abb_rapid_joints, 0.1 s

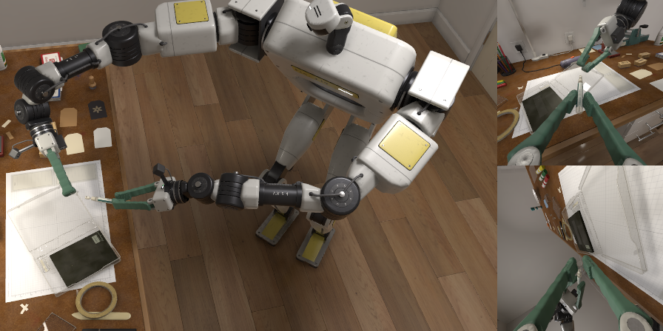R joints 120 50 -83 36 -66 55 -57, 772 -468 105, 40 78 -48, -36 -35 -87, 12. L joints 107 -10 -80 60 -17 -14 -128, 722 -333 103, 44 -83 -35, -89 -36 -26, 11. Torso joints 255. Camera 1369 334 1386, -58 -26 -77, -50 86 9
T_ROB_R: MoveAbsJ [120.1,49.8,-82.7,36.3,-65.8,55.0,-57.2], vmax, fine, tool0;
T_ROB_R: g_MoveTo 11.7;
T_ROB_L: MoveAbsJ [106.7,-10.1,-80.1,60.0,-17.4,-14.2,-127.9], vmax, fine, tool0;
T_ROB_L: g_MoveTo 11.4;
Set_torso [254.9];

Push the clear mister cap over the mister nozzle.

T_ROB_R: MoveAbsJ [118.8,48.3,-80.5,34.5,-67.1,55.2,-52.7], vmax, fine, tool0;
T_ROB_R: g_MoveTo 0.4;
T_ROB_L: g_MoveTo 0.0;
